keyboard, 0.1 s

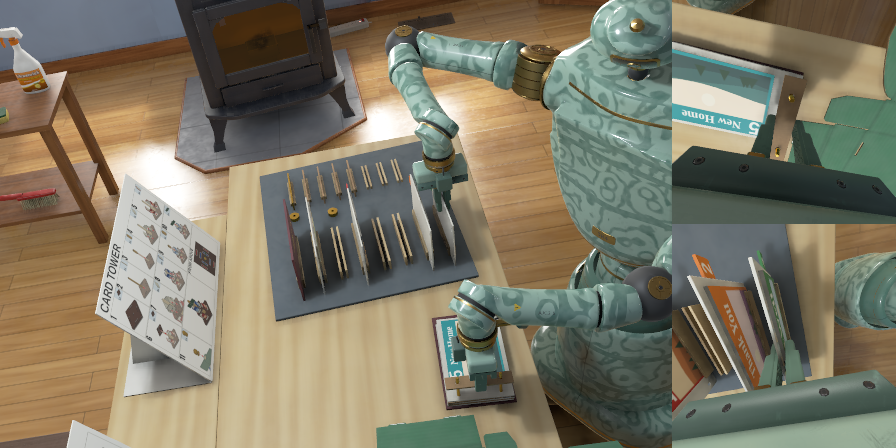R 57 1151 1271, 0 100 0, 99 0 14, 6. L 75 1187 824, -1 100 1, 2 1 -100, 25. Base. Camera 1257, -11 67 73, 99 16 0

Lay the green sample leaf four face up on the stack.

R> r3 x6 L> f2 x25
